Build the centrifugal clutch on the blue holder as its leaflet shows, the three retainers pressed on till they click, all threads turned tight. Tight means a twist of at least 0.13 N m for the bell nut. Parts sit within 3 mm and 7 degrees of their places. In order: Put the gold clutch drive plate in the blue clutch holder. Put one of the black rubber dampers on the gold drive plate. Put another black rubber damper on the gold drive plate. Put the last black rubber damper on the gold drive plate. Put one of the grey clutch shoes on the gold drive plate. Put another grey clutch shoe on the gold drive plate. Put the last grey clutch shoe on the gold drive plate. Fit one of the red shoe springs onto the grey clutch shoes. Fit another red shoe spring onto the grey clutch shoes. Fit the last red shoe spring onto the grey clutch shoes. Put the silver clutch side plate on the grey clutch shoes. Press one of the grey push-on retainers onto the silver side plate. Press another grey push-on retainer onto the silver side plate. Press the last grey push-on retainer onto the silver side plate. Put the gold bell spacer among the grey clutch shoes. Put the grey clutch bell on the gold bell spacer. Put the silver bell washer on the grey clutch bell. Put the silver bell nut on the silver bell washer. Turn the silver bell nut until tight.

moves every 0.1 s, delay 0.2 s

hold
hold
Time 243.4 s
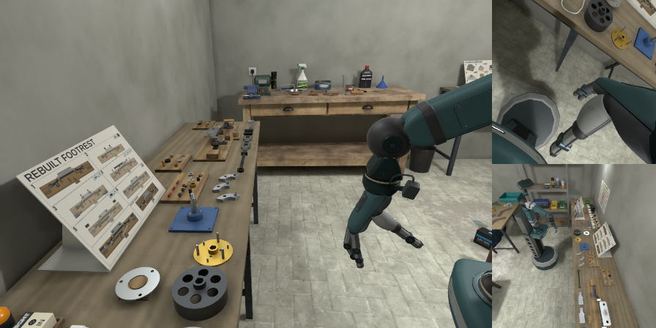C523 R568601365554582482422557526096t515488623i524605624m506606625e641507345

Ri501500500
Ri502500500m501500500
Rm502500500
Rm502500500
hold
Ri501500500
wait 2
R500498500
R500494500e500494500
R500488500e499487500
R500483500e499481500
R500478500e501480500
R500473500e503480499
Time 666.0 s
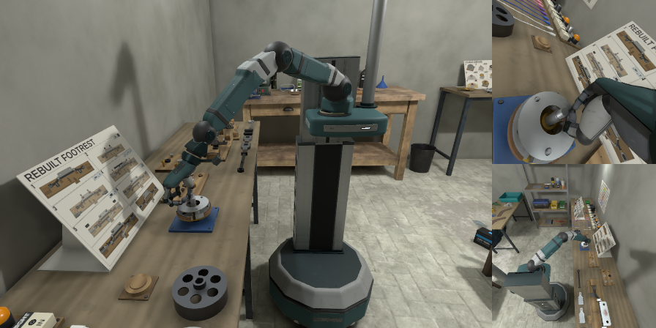C523 R445614441499600499418499443002t518534605i518558608m506544564e526512502

R501500500t500497501i500502500
R500499500t500495500i500504500
R500499500t500495501i500504500
R500498501t500498500i499504500m500500502
R500498501i499503500m500499506
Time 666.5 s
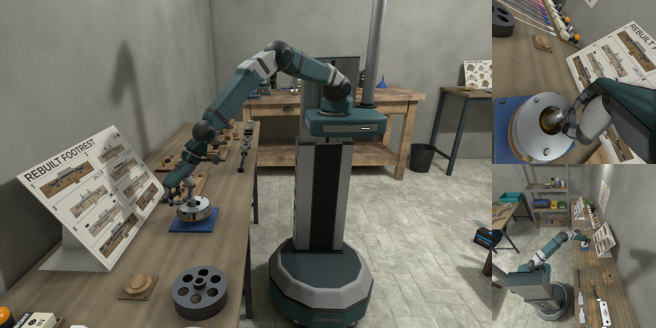C523 R445614441500600500418500443008t518530606i518562608m506544564e527511502

Rm500499507
Rm500499507
Rm500500505
R500499501t500498500i500501500m500500502
R499496509500501500500m500501502
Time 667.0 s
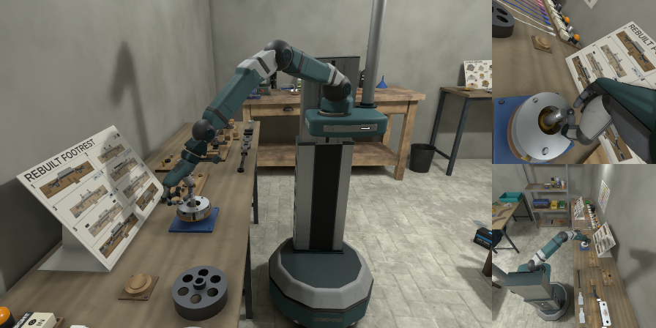C523 R445613442500600500418500443009t518529606i517565608m506543572e527511502

R497494520500503500500i500501500
R494495533500505500500
R492498543500507500500m500500501
R492499547500508500500
R492500548500508500500
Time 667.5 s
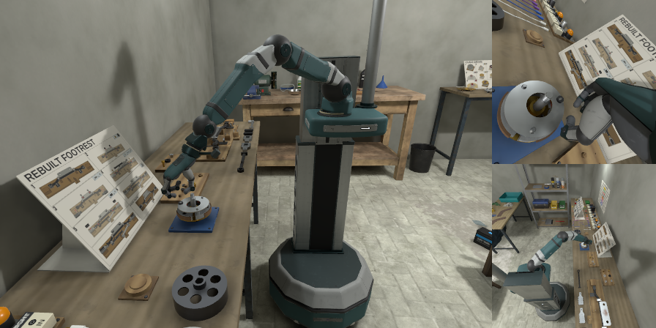C523 R443611452500600500415500448012t518528606i517566608m506544574e527507506

R492503549501508500500
R491505548501507500500
R491510547501508500500
R492514545500508500500
R494515539500507500500
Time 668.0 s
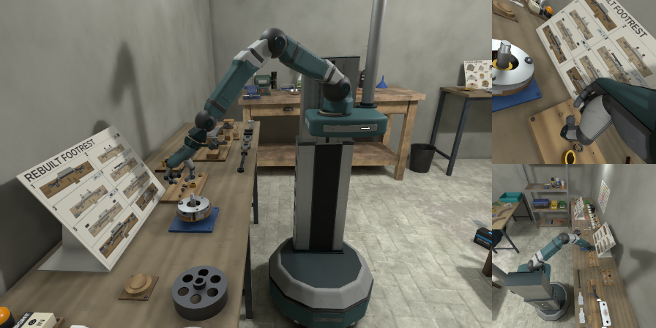C523 R439613477499600500408499460012t518528606i517566608m506544574e524501517

R495512531500505500500
R496509523501503500500
R497506515501502500500
R498503508
hold
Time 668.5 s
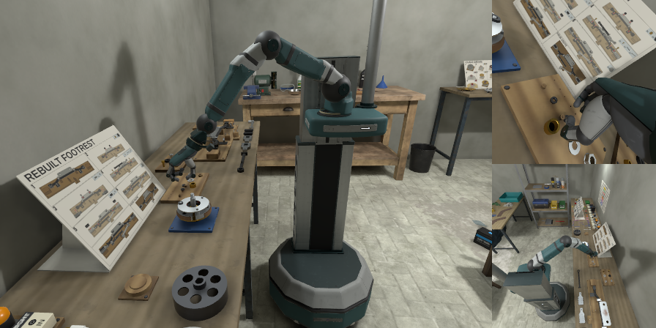C523 R436619494500600500405500470012t518527606i517566608m506544574e520503525

R500500501
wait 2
R500504500
R500509500
R500512500
R501512499
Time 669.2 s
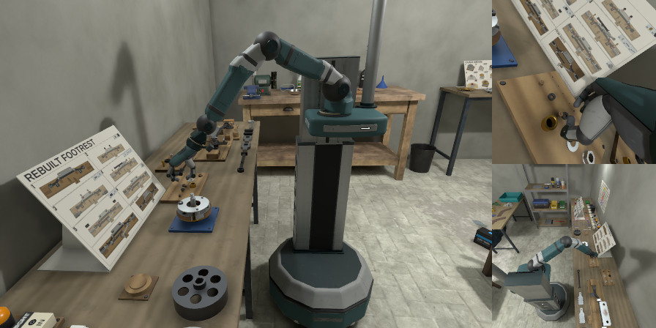C523 R435621495500600500405500470012t518527606i517566608m506544574e519504525

R501510499
R500507500
R500504500
hold
hold
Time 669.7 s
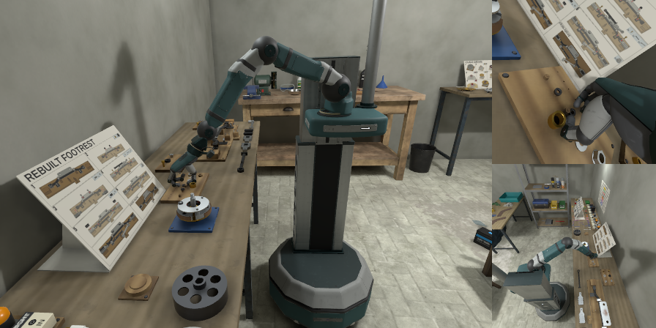C523 R435626495499600500405500470012t518527606i518566607m506544574e518507524

Rt499505501i500496501
hold
R501501500500500499500t500504500i501495500
Rt500502500i500495500
Rt500502500i500495500
Rt500498500i500500501
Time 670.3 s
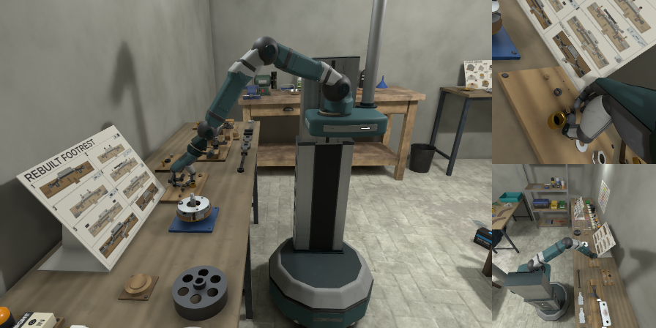C523 R436626495500600500404500470005t517532606i518561608m506544574e518507524

Rt500500499i500498499m500500499
Rt500501499m500500497
Ri501497499
Rm500500497
Rt500502499m500500497
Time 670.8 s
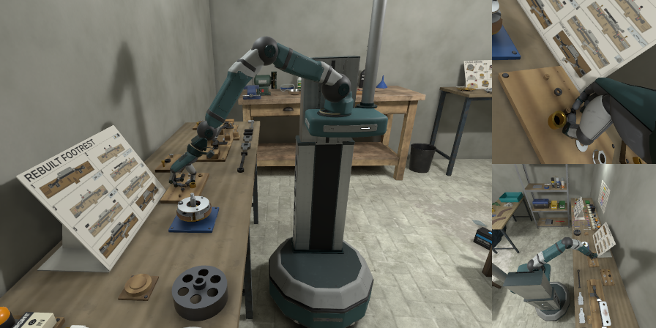C523 R436626495500600500404500470003t517533606i518559607m506544572e518507524

R500501500t501502499m500500497
Ri500497499m500500497
R500500500m500500497
R500498500
R500497500
